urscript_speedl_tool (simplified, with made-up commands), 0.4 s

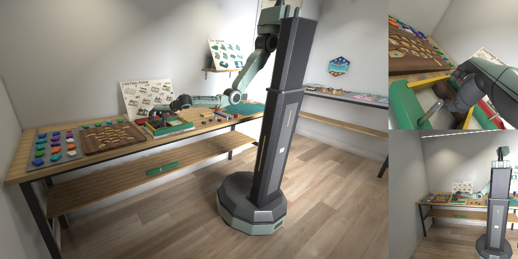R -243 436 1130, -36 92 17, -83 -40 38, 57, tips 19 18 149, 30 94 150, 9 94 150, -14 48 80. Base. Camera 488, 1 39 92, 100 -1 0

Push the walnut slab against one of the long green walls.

speedl(in_tool([0.004, 0.028, 0.015, 0.01, 0.31, -0.66]), a=5)
rq_move(129)
set_thumb([0.000, 0.000, 0.000])
set_index([0.000, 0.000, 0.000])
set_middle([0.000, 0.000, 0.000])
set_ring([0.000, 0.000, 0.000])
set_base([0.000, 0.000, 0.000])
